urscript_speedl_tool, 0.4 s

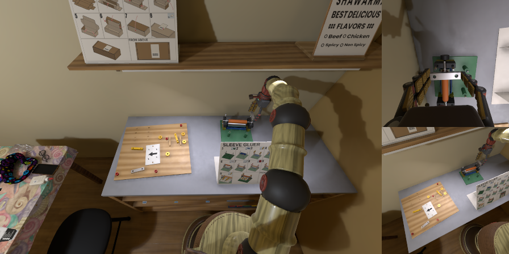R 451 759 699, -4 100 4, -5 4 -100, 83. Base. Camera 932, 0 79 61, 100 0 0

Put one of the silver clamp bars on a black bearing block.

speedl(in_tool([0.037, -0.012, -0.001, -0.01, -0.01, 0.07]), a=5)
rq_move(113)
set_base([0.000, 0.000, 0.000])
